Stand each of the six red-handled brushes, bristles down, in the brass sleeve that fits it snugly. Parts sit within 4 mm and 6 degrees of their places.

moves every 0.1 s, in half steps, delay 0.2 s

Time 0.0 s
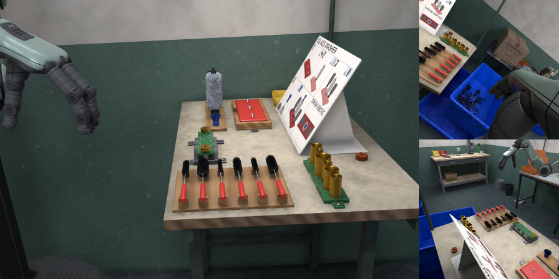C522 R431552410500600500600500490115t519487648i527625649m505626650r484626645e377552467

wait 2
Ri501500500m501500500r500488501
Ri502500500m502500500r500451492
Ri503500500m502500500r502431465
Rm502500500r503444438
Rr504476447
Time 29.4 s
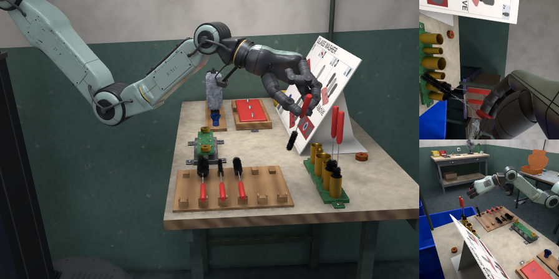C522 R544570465531557424595490531008t519542648i531569650m508569649r486552568e430581524

R524494524466492491500
R528498526467492490500
R532504527469492491500
R539510528468492493500
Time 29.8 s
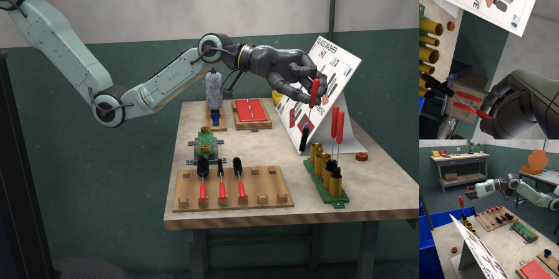C522 R550565470540531414592494540008t519542648i531569650m508569649r486552568e428585529

R539514528471492492500
R531514522476494494500
R522510514485496496500
R511504506494496498500
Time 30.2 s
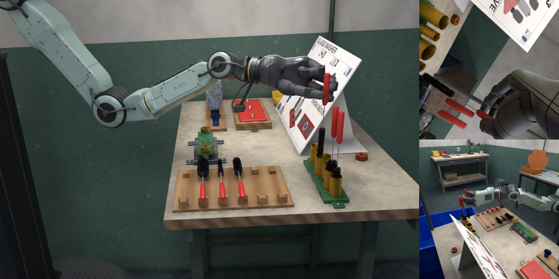C522 R559566476546507411589498546008t519542648i531569650m508569649r486552568e427586533

Ri499495498m500496499
hold
R500500500500500500500
hold
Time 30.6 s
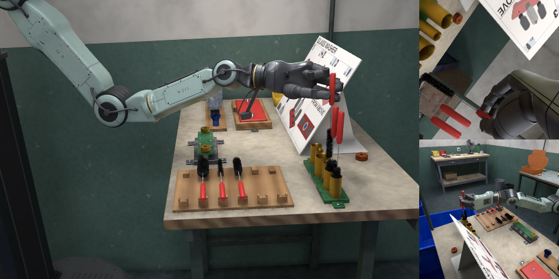C522 R562567478548500412588500548008t519542648i531569650m508569650r486552568e428586534

hold
R500506500
R502512501500500497500
R502518501
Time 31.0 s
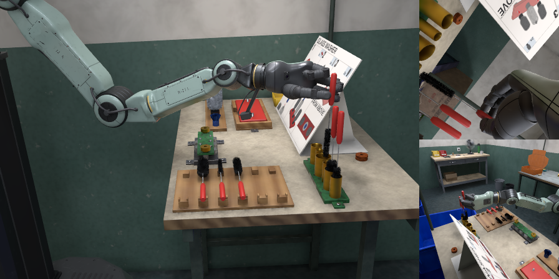C522 R562567478548500412588500548008t519542648i531569650m508570650r486552568e428586534

R502520501500500497500
R500518500
R500514500
hold
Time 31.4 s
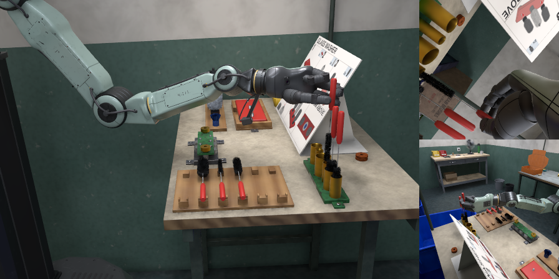C522 R562570478548499412588498548008t519542648i531569650m508570650r486552568e427586534

hold
R500500500
hold
R500502500
R500510500
R500520500
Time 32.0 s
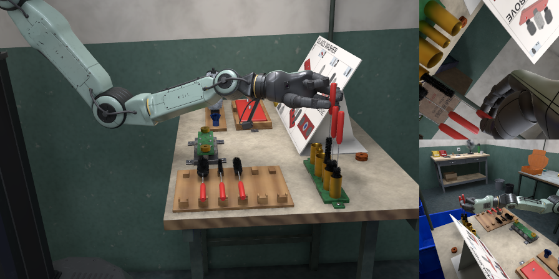C522 R562572478548499412588498548008t519542648i531569650m508570650r486552568e427587534

R500534500
R497544500t501506498i499497499
R497538500t500502500i500499500m500499500
R500524500t500499500i500501500m500501500
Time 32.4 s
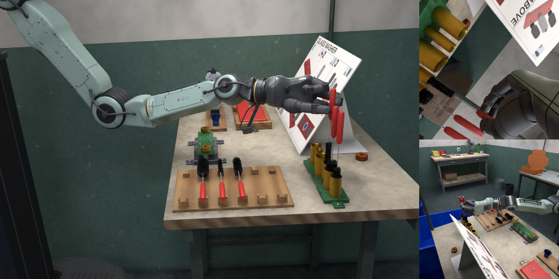C522 R562577478548499412588498548008t519542648i531569650m508570650r486552568e426587534

R500512500
Ri500501500m500501500
Rt500499500i500501500m500501500
Rt500497500i500503500m500503500
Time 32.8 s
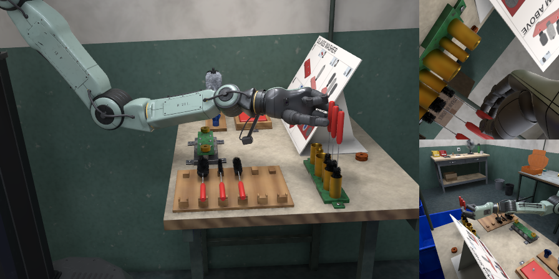C522 R562583478548499412588498548011t519540648i531570650m508571650r486552568e425588534

hold
Ri500503500m500504500r500498504
Rt501500500i500502500r500499506
R498498503r500499506
